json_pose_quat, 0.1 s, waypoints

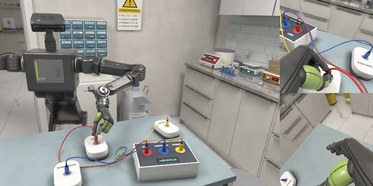R 468 -153 366, 43 69 -58, 66 -68 -32, 96, tips 15 -12 123, 21 106 124, 4 106 125, -13 107 122, -28 104 102. L 520 308 98, 55 -47 -70, -65 -76 0, 0, tips 16 -39 124, 17 -52 125, 6 -43 73, -10 -40 65, -21 -39 58. Base. Camera 1367 416 608, -93 9 -35, 9 100 3
{"right": {"position": [0.468, -0.153, 0.366], "rotation": [0.300, -0.847, -0.266, -0.349], "gripper": 0.096, "thumb": [0.015, -0.012, 0.123], "index": [0.021, 0.106, 0.124], "middle": [0.004, 0.106, 0.125], "ring": [-0.013, 0.107, 0.122], "little": [-0.028, 0.104, 0.102]}, "left": {"position": [0.520, 0.308, 0.098], "rotation": [0.136, 0.864, -0.317, 0.366], "gripper": 0.000, "thumb": [0.016, -0.039, 0.124], "index": [0.017, -0.052, 0.125], "middle": [0.006, -0.043, 0.073], "ring": [-0.010, -0.040, 0.065], "little": [-0.021, -0.039, 0.058]}, "base": [0.000, 0.000, 0.000]}

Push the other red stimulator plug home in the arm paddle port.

{"right": {"position": [0.469, -0.153, 0.366]}, "left": {"position": [0.519, 0.308, 0.083], "rotation": [0.128, 0.865, -0.320, 0.365], "thumb": [0.016, -0.044, 0.122], "index": [0.017, -0.048, 0.123], "middle": [0.006, -0.043, 0.068], "ring": [-0.010, -0.040, 0.060], "little": [-0.021, -0.040, 0.055]}, "base": [0.000, -0.001, 0.000]}
